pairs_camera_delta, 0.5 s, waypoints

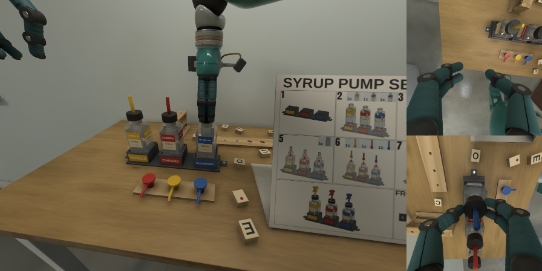R 10 -59 364, -1 89 46, -7 45 -89, 34, tips 0 -25 145, 12 25 146, -12 26 146. L -325 -154 239, 0 88 48, 100 2 -4, 40, tips 0 29 145, 12 -28 147, -12 -28 146. Base. Head 7 29. Camera 288, 0 -88 -48

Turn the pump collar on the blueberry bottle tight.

R: position x=+1 y=+1 z=+0 rotation rx=-0.6 ry=+53.9 rz=+29.4 grip=-15 thumb thumb_x=+0 thumb_y=+21 thumb_z=-7 index index_x=+0 index_y=-16 index_z=-5 middle middle_x=+0 middle_y=-16 middle_z=-4 | L: position x=+0 y=+1 z=+0 rotation rx=-0.1 ry=+0.0 rz=+0.0 grip=+1 thumb thumb_x=+0 thumb_y=+0 thumb_z=+0 index index_x=+0 index_y=+0 index_z=+0 middle middle_x=+0 middle_y=-1 middle_z=+0 | base forward=+0 left=+0 turn_left=+0.0
